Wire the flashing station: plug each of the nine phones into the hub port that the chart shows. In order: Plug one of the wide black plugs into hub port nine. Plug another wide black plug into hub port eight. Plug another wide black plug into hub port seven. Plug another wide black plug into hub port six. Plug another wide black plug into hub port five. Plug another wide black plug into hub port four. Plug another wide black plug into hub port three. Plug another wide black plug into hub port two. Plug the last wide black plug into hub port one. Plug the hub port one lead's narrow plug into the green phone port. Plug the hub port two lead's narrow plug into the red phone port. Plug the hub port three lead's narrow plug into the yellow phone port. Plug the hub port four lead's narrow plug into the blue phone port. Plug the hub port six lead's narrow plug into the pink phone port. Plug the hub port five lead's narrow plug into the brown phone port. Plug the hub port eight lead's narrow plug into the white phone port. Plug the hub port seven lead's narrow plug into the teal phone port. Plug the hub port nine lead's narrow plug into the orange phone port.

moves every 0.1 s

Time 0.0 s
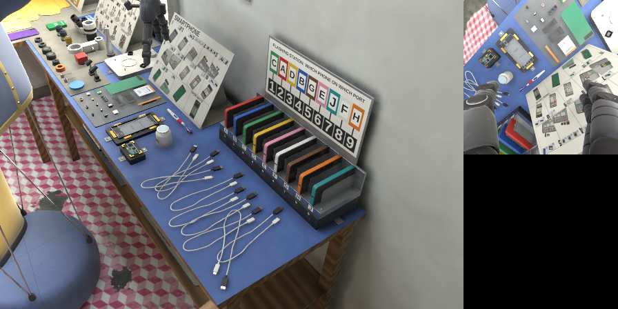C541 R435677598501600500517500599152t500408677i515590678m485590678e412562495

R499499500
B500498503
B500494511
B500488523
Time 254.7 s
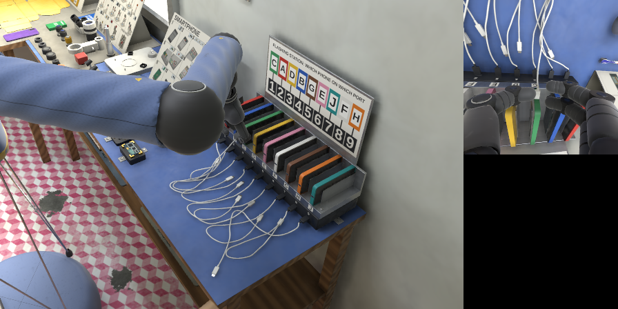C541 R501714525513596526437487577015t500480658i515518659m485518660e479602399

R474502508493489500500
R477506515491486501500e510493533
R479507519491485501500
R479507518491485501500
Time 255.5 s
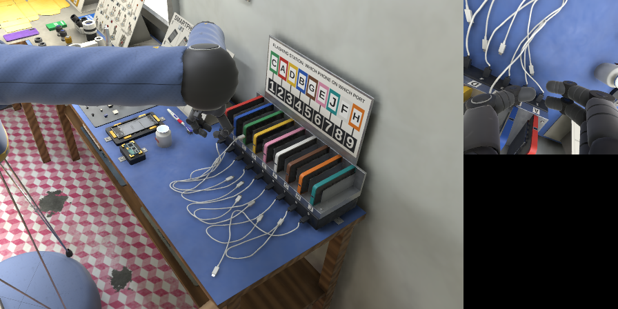C541 R483724535504600507411500545015t500480658i515518659m485519660e485600426

R483533502496487502500e504514520
R489537498497490501500e502516515
R494532498498494500500
R496526496499497500500
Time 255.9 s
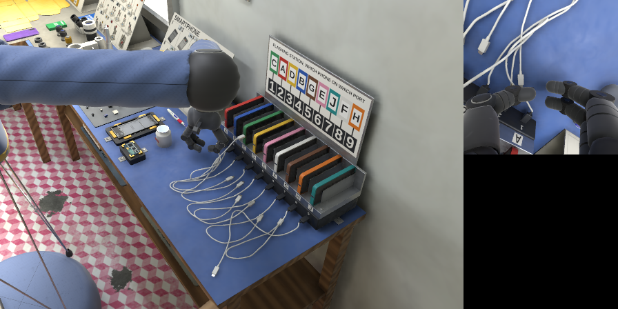C541 R479738534501600503406500534015t500480658i515518659m485519660e486606434

R499509499
hold
R499499500
hold
hold
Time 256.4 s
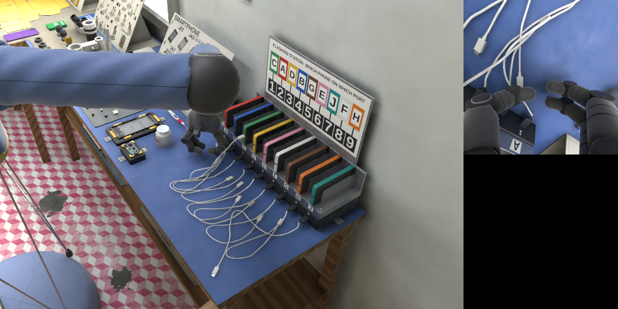C541 R479740534501600504406500533015t500480658i515518659m485519660e486608434

hold
R495498492499494500500
R492498484499488501500
R495504486500489501500
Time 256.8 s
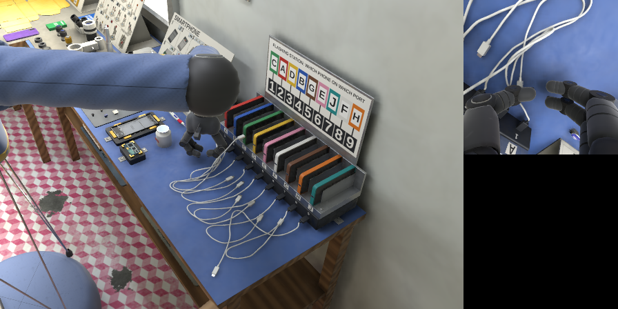C541 R478740530500600503403500523015t500480658i515518659m485519660e486607431

R500510493500493500500
R506510497500496500500
R511505498500497500500
R515501496500498500500e500497497
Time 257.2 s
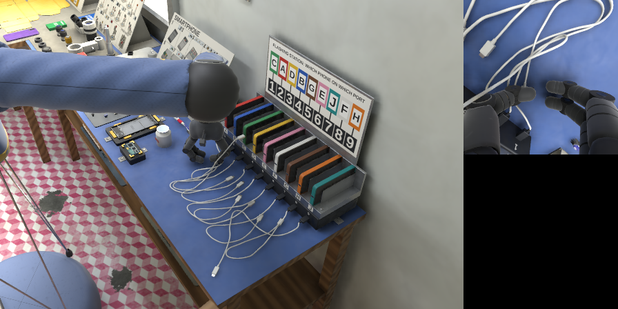C541 R481744528500600503402499518015t500480658i515518659m485519660e486609430

R515499494500498500500e500497495
R515498494
R513500494
R508499497
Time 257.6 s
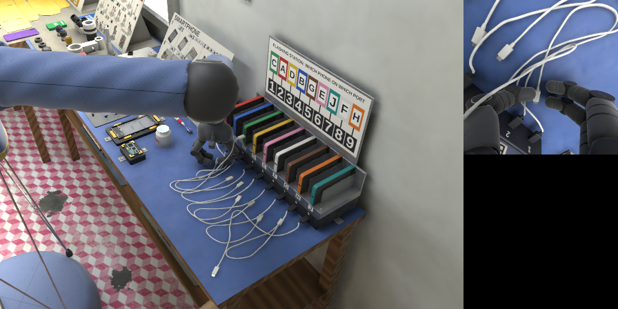C541 R488744526499600503401499516015t500480658i515518659m485519660e486608428

R503499499
R500501500
R499502500i500501501
R498502500
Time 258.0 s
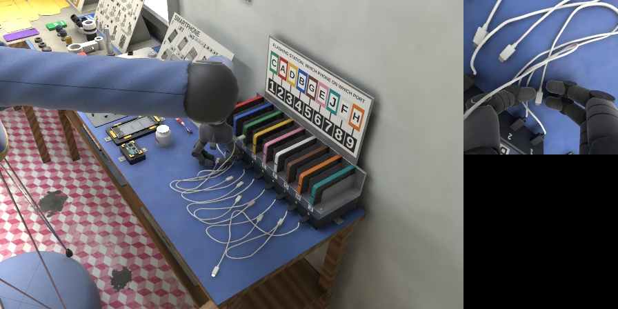C541 R488745526500600503401499516015t500480658i515518660m485519660e486608428

R498501501t500499501
R498501501
hold
hold
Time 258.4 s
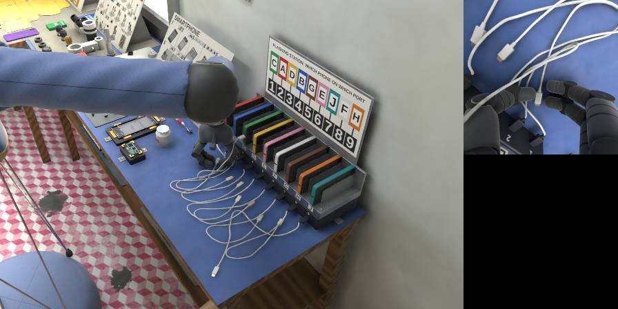C541 R488746526500600503401499516016t500480659i515519660m485519660e486609428

hold
R498498501500498500500
R497498502500497501500
R496499503500496501500
R496500502500496500500
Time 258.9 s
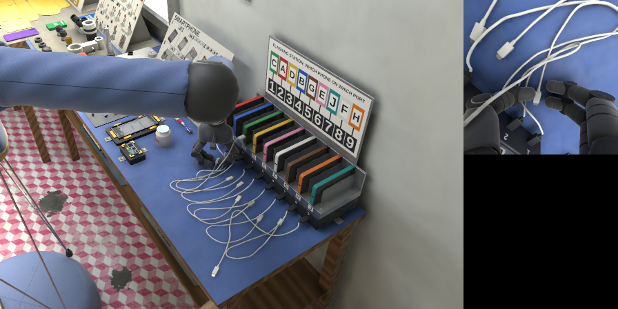C541 R488746526499600503401499513016t500479659i515519660m485519660e486609429

R496499501500497500500
hold
Rt500501500
Rt500501499
hold
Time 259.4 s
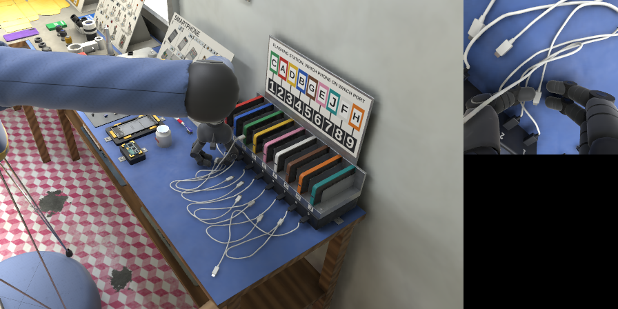C541 R487746527499600503400499510016t500480659i515519660m485519660e486609429

R500500500
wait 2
R499499501
Rt500499501
hold
Rt500503501i500496500m500496501
Rt500504501i500495500
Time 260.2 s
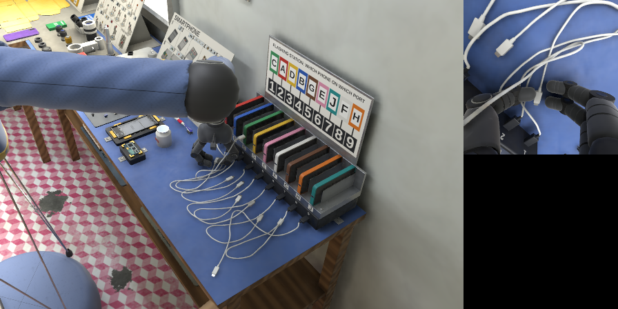C541 R487746527499600503401499510015t500481658i515518660m485518660e486609429

Rt500504500i500495500m500495500
Rt500504500i500495500m500494500
Rt500504500i500495500m500495500
Ri500495500m500495500
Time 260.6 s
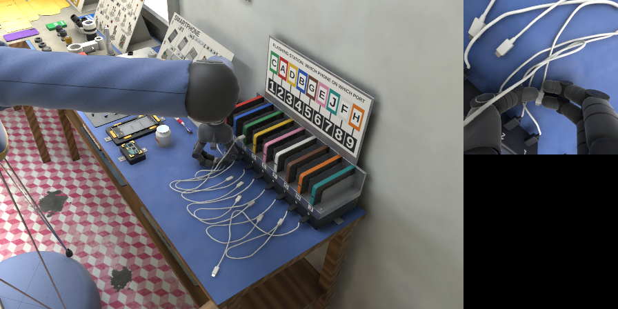C541 R487746527499600503400499510005t500485659i515512661m485512661e486609429

Rt500498500i500494500m500500499
Ri500494499
Ri500494499
Rt500501500i500499499m500499500
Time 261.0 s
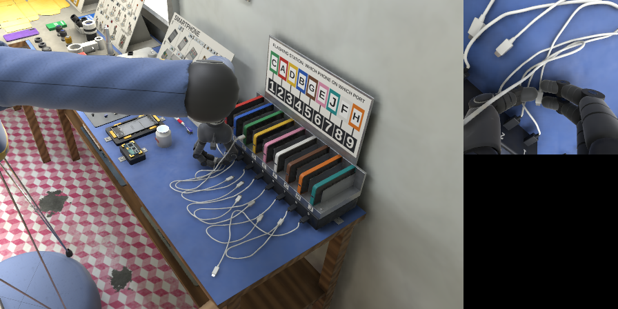C541 R487746527499600503400499510004t500483659i515507661m485513660e486609429

Rt500504498i500498498m500497499
hold
hold
hold
